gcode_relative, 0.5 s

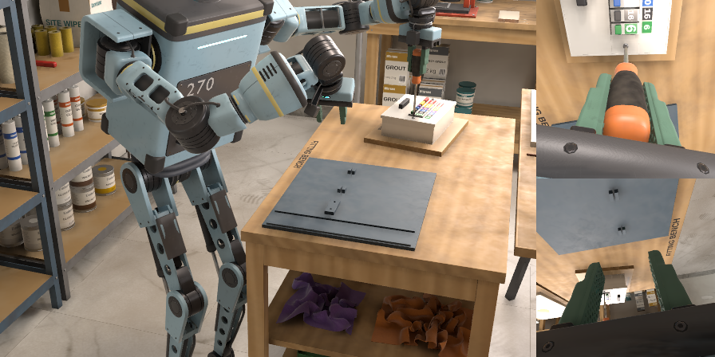R 489 11 1101, -27 49 -83, -87 -48 0, 44. L 395 518 1089, 0 0 -100, 100 0 0, 29. Base. Camera 1457 -1217 1678, -62 65 -43, 73 69 -1

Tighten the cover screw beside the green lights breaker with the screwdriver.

T2 G91 G1 X-0.2 Y-0.7 Z-7.7 A0.1 B-0.1 C13.1 S0.0
